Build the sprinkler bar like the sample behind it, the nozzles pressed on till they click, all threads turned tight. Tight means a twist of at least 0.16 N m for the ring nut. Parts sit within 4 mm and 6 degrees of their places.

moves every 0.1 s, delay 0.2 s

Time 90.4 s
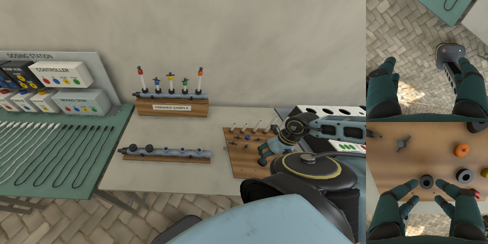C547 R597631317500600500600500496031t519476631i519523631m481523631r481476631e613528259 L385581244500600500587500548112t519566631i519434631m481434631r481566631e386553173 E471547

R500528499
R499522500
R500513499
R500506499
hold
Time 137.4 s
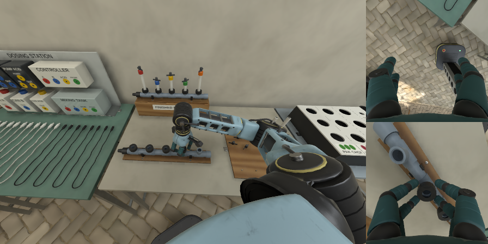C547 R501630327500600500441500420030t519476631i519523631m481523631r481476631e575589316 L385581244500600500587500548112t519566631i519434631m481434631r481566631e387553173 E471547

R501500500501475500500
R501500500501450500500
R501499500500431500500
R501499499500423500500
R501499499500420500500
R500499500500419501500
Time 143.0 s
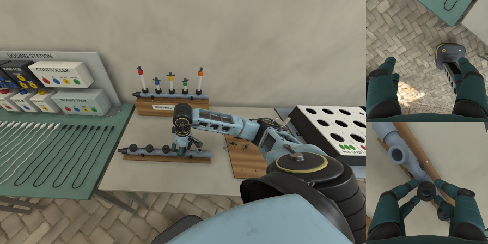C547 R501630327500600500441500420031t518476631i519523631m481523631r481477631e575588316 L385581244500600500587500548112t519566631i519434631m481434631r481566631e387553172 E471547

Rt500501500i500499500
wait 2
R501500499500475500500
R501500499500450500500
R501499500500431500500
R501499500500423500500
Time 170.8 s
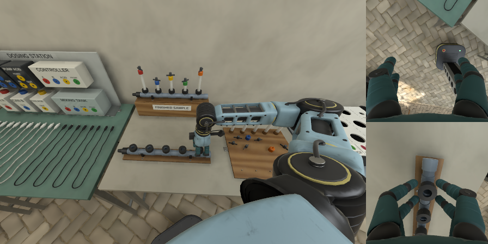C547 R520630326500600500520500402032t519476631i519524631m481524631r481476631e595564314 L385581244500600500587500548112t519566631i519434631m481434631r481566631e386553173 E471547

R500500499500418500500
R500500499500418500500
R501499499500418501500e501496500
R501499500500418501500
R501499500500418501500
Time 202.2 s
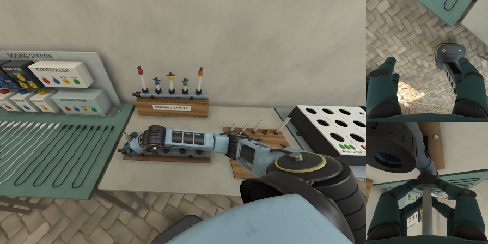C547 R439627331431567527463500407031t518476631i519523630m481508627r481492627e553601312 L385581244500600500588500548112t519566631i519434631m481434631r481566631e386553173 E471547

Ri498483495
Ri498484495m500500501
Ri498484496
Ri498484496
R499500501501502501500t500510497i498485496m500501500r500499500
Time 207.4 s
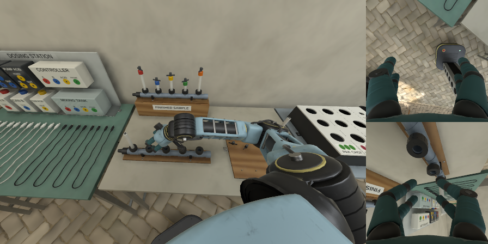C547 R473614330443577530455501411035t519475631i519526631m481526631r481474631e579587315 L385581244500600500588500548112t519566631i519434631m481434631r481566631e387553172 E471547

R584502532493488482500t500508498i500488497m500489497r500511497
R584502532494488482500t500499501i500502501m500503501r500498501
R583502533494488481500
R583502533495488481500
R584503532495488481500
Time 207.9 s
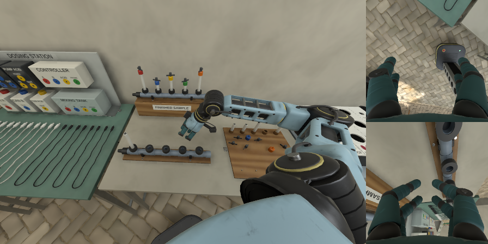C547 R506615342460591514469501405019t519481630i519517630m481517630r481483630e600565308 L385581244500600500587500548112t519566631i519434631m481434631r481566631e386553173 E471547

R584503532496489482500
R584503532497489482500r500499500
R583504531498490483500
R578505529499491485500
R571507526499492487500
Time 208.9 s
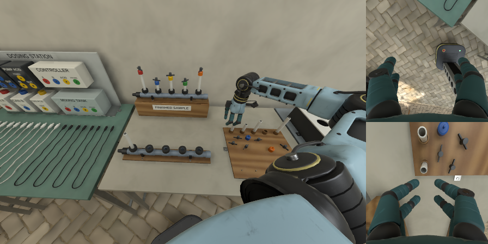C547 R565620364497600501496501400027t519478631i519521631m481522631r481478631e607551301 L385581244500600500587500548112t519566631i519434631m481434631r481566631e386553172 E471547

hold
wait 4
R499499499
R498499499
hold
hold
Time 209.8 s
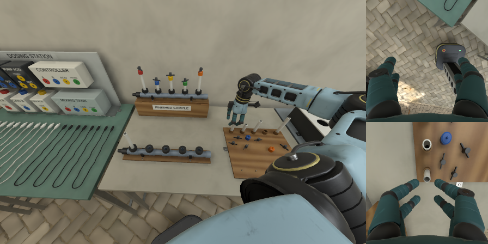C547 R568621365499600501496501400027t519478631i519521631m481522631r481478631e607551300 L385581244500600500587500548112t519566631i519434631m481434631r481566631e386553173 E471547

hold
hold
R501505499
R500511499
R500518499500500499500
R500522499
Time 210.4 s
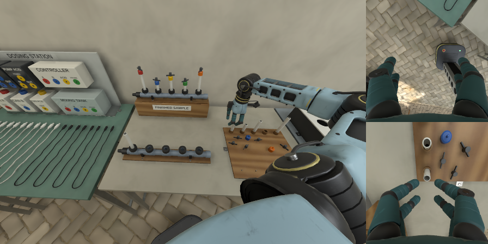C547 R567622365499600501496501400027t519478631i519521631m481522631r481478631e607552301 L385581244500600500588500548112t519566631i519434631m481434631r481566631e386553173 E471547

R500521498
R500517499
R501510499
hold
hold
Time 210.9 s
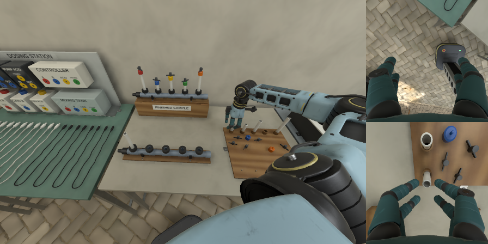C547 R567629365500600501496501400027t519478631i519521631m481522631r481478631e606555302 L385581244500600500587500548112t519566631i519434631m481434631r481566631e386553172 E471547

Rt500505500i500495500m500494500r500505500
R500500499m500490500
Rt500505500i500495500m500495500r500505500
Rt500505500i500495500m500495500r500505500
Rt500505500i500495500m500497500r500505500
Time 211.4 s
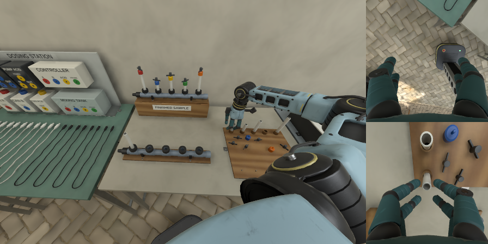C547 R567631365500600501496501400021t519482631i519518631m481518631r481481631e606555302 L385581244500600500587500548112t519566631i519434631m481434631r481566631e386553173 E471547

Rt500502499i500497499m500496499r500503499
Rt500507496i500488495m500489495r500511495
Rt500512494i500480490m500481491r500518491
Rt500514494i500478489m500481490r500519491
Rt500514494i500477489
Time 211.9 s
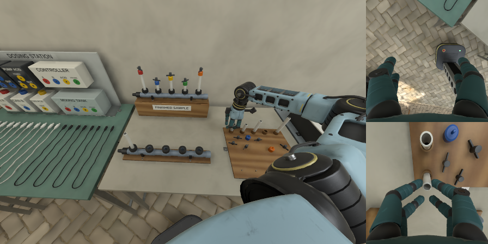C547 R567631365500600501496501400012t519486631i519514631m481510630r481489630e606555302 L385581244500600500588500548112t519566631i519434631m481434631r481566631e386553173 E471547

Rr500514493
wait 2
R500492499
R500484499
R499468499
R494457496500499500500
R472459489500494500500
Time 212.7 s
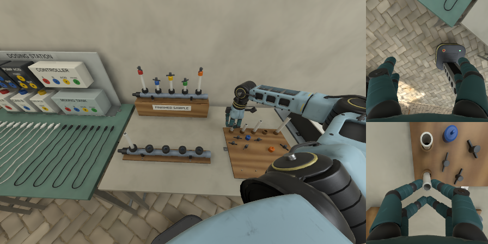C547 R567629365500600501496501400010t519487630i519513630m481505628r481494628e606554302 L385581244500600500587500548112t519566631i519434631m481434631r481566631e386553172 E471547

R448468479499488500500
R429480473499482500500
R420488469500478500500e477537525
R417492468500475500500e468541530
R416493468500473501500
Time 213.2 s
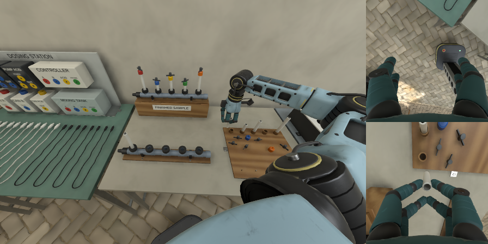C547 R557616362500600501504501400010t519487630i519513630m481505628r481494628e605556303 L385581244500600500587500548112t519566631i519434631m481434631r481566631e386553173 E471547

R415494467500472501500
R415494467500471501500
R415494467500471501500e436525533
R415494467500470501500e434510532
R415494467500470501500e432494531
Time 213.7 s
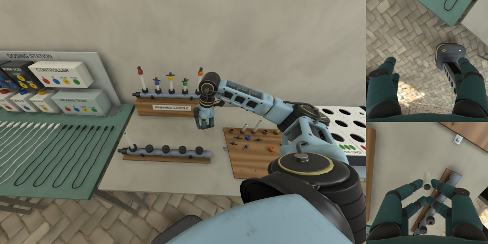C547 R521613348500600500541500409010t519487630i519513630m481505628r481494628e589572316 L385581244500600500587500548112t519566631i519434631m481434631r481566631e386553173 E471547

R415494467500471501500e429486527
R416494467500473501500e425484521
R418495467500475501500
R423497470501478501500
R430499472500481501500
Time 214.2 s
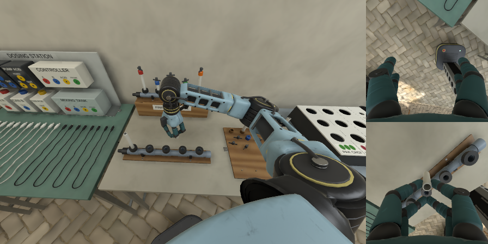C547 R487611336500600500574500432010t519487630i519513630m481505628r481494628e562572328 L385581244500600500588500548112t519566631i519434631m481434631r481566631e387553172 E471547

R446503478500486501500
R462507485500491501500
R479507491
R491504496500498502500
hold
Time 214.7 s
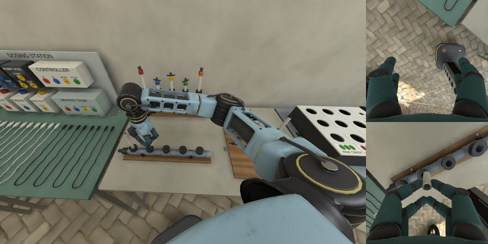C547 R461611326500600500588500453010t519487630i519513630m481505628r481494628e537570328 L386581244500600500587500548112t519566631i519434631m481434631r481566631e387553172 E471547

hold
R501500500
hold
hold
hold
R502500500
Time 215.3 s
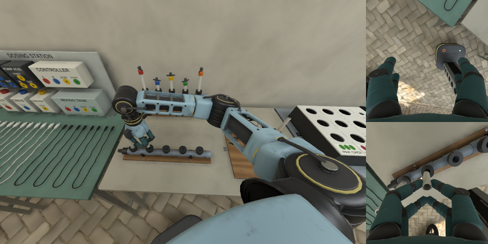C547 R458612325499600500589501454010t519487630i519513630m481505628r481494628e534571327 L385581244500600500588500548112t519566631i519434631m481434631r481566631e387553172 E471547

R503500501
hold
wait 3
R501501499500500499500
R501503499
R501505499499500498500
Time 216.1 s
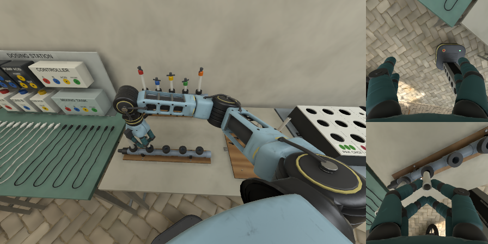C547 R459612325499600500589501454010t519487630i519513630m481505628r481494628e535571327 L385581244500600500588500548112t519566631i519434631m481434631r481566631e387553172 E471547

R502506499499500498500
R502507499499500498500
R501507499
R501507499
R501507499
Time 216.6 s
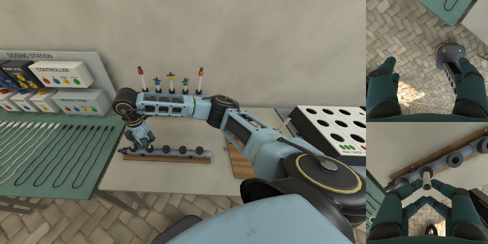C547 R459614325501600499589498454010t519487630i519513630m481505628r481494628e534571327 L385581244500600500587500548112t519566631i519434631m481434631r481566631e387553172 E471547

R502507499
R502507500
R502506500
R501506500
R501506500
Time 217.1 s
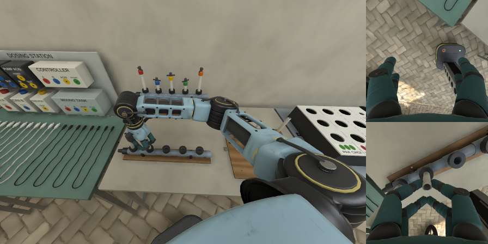C547 R459618325502600499589498454010t519487630i519513630m481505628r481494628e534572327 L385581244500600500587500548112t519566631i519434631m481434631r481566631e387553172 E471547

R501507499
R501507499
R501507499
R501506500
R502506500
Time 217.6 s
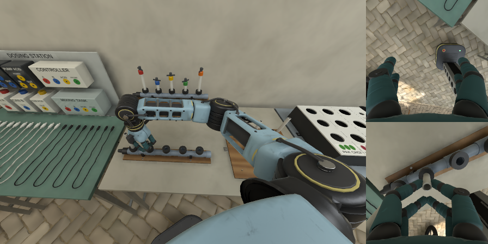C547 R459620325502600499589498454010t519487630i519513630m481505628r481494628e534573326 L385581244500600500587500548112t519566631i519434631m481434631r481566631e387553172 E471547

hold
Rt500513495i500477488
R501499500
hold
hold
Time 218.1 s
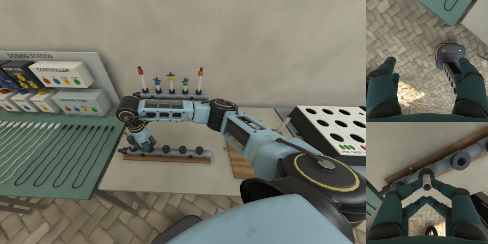C547 R459622325502600499589498454010t519487630i519513630m481505628r481494628e534574326 L385581244500600500587500548112t519566631i519434631m481434631r481566631e387553173 E471547

hold
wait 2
R502500499t500508497i500487494m500492496r500508496
Rt500501500i500499500m500499500r500501500
Rt500498500i500502500m500502500r500498500
Rt500496500i500503500m500504500r500496500
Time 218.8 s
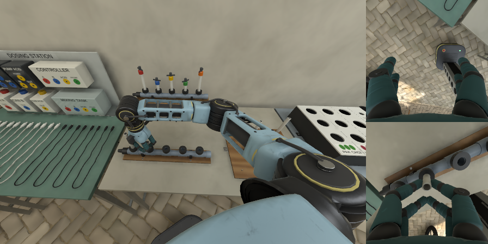C547 R459622325502600499589498454010t519487630i519513630m481505628r481494628e534574326 L385581244500600500588500548112t519566631i519434631m481434631r481566631e387553172 E471547

Rt500492500i500507500m500511501r500490501
Rt500491500i500508500m500513502r500489502
Rt500495500i500506500m500511502r500490502
Rt500499501m500508502r500493502
Rr500495501
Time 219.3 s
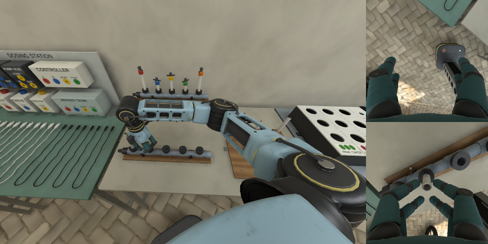C547 R459622325502600499589498454022t519480630i519519631m481512629r481487629e534574326 L385581244500600500587500548112t519566631i519434631m481434631r481566631e387553172 E471547

hold
hold
R501503501496504503500t500495499i500504500m500505500r500495500
R500508502492509506500t500491499i500509500m500510500r500490500
R500515503488515509500t500492500
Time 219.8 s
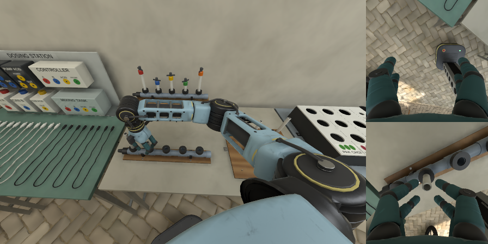C547 R459622325502600499589498454030t519477631i519523631m481522631r481478631e534574326 L385581244500600500587500548112t519566631i519434631m481434631r481566631e387553172 E471547

R501519504486519511500
R501519503489518510500
R501515502494515506500t500506500i500494500m500494500r500506500
R501509500t500502500i500497500m500497500r500503500
Rt500510498i500486497m500485497r500515497
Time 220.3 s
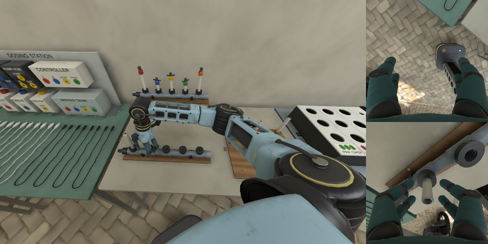C547 R458628325489598485578499437047t519469631i519531631m481531631r481468631e540579325 L385581244500600500588500548112t519566631i519434631m481434631r481566631e387553172 E471547

R501502499500502501500t500505500i500496500m500495500r500504500
Ri500497501m500496501r500503501
R501500500t500498500i500503501m500498501r500502501
Rt500508498i500487497m500488497r500512497
Rt500518494i500474490m500476490r500524490
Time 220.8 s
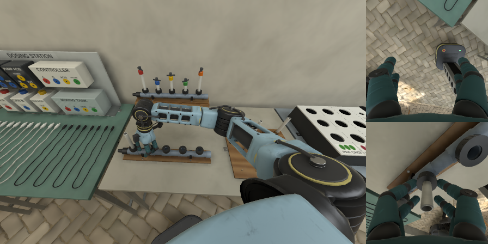C547 R458629326486598485574500433034t519475631i519525631m481522631r481477631e542581325 L385581244500600500587500548112t519566631i519434631m481434631r481566631e387553172 E471547

Rt500523491i500466484m500470484r500530484
Rm500479487r500521488
Rt500523492i500466485m500485492r500515493
Rt500522492i500467485m500486493r500514493
Ri500468486r500513494
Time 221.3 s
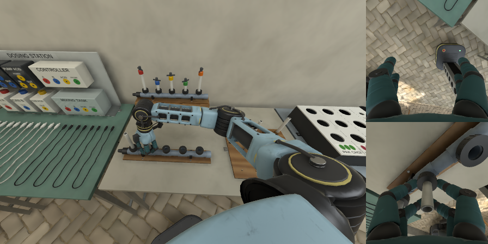C547 R458630326486598485574500433030t519477630i519523630m481505625r481494625e542581325 L385581244500600500587500548112t519566631i519434631m481434631r481566631e387553172 E471547

Rt500520493i500470487m500488494r500512494
Rt500519494i500471488m500489494r500511495
R501499500500502500500t500518495i500473490m500491496r500509496
R501499501500512500500t500517495i500474490m500492496r500508496
R500500502500523500500i500475491m500493496r500507496
R499500503500532500500t500515495i500477492m500494497r500505497
R499500503500536500500t500514496i500478493m500496498r500504498
R499500504500538500500t500513496i500480493m500497498r500503499
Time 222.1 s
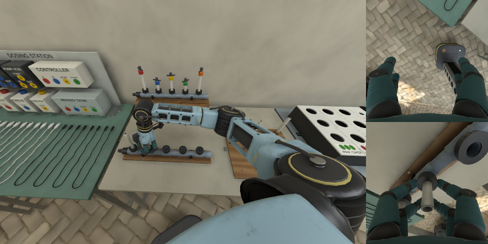C547 R458630326484598486567500426030t519477631i519524631m481506626r481494626e542581325 L385581244500600500587500548112t519566631i519434631m481434631r481566631e387553172 E471547

R500500504500539500500i500480494m500497499r500503499
R500500504500539500500t500512497i500481494m500497499r500502499
R500500504500539500500
R501500504500536500500m500498499
R501500503500532500500
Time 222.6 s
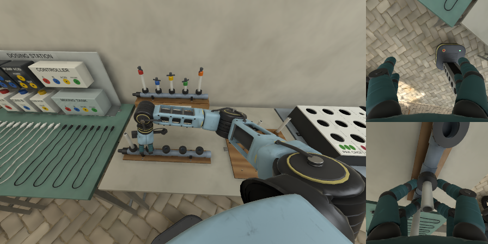C547 R457630328480598494527500404031t519477631i519524631m481506626r481493626e544583324 L385581244500600500588500548112t519566631i519434631m481434631r481566631e387553172 E471547

R502500503500529501500i500482494r500501499
R502500503500528501500r500501500
R502500503500527500500
R502500503500526500500
R502500502500519500500
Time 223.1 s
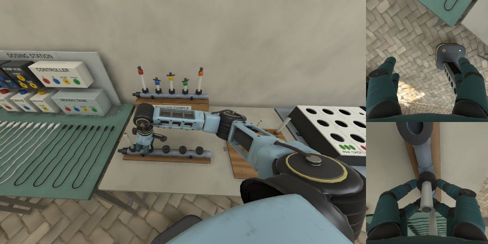C547 R457630330480598505478500403031t518477631i519523631m481506627r481493626e544585323 L385581244500600500587500548112t519566631i519434631m481434631r481566631e387553172 E471547

Rt500511497i500484496m500499500
Rr500501500
Rt501510497i500485496m500501500r500500499
Rr500499500
Ri500486496
